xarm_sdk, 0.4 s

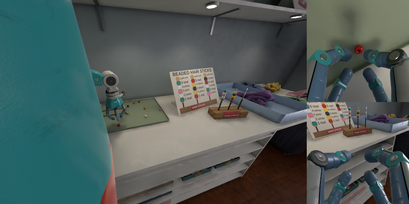R 319 -29 147, 85 53 0, 38 -61 -70, 30, tips 0 -22 123, 22 0 123, 0 21 123, -22 0 123. L 198 577 67, 0 1 -100, 100 -8 0, 26, tips 0 20 123, 20 0 123, 0 -20 123, -19 0 123. Base. Head 58 28. Camera 124 77 407, 47 75 -47, 85 -53 0
right.set_servo_cartesian([319.4, -28.6, 146.7, -90.4, -45.7, -57.4])
right.set_gripper_position(199)
right.move_thumb(0.0, -21.7, 123.1)
right.move_index(21.5, 0.0, 123.0)
right.move_middle(0.0, 21.2, 123.2)
right.move_ring(-21.5, 0.0, 123.0)
left.set_servo_cartesian([198.0, 576.5, 66.7, 179.9, -0.6, 85.4])
left.set_gripper_position(174)
left.move_thumb(0.0, 19.7, 122.6)
left.move_index(19.8, 0.0, 123.1)
left.move_middle(0.0, -19.5, 123.0)
left.move_ring(-19.4, 0.0, 123.1)
base.move(0.0, 0.0, 0.0)
head.move(58.1, 28.0)

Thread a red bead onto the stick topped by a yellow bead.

right.set_gripper_position(198)
right.move_thumb(0.0, -21.8, 122.8)
right.move_index(21.3, 0.0, 123.2)
right.move_middle(0.0, 21.5, 123.3)
right.move_ring(-21.3, 0.0, 123.2)
left.set_servo_cartesian([197.2, 575.0, 42.5, 180.1, -0.2, 86.0])
left.move_thumb(0.0, 19.8, 122.6)
left.move_index(19.9, 0.0, 123.0)
left.move_middle(0.0, -19.6, 123.0)
left.move_ring(-18.9, 0.0, 123.2)
base.move(-0.1, 0.0, 0.0)
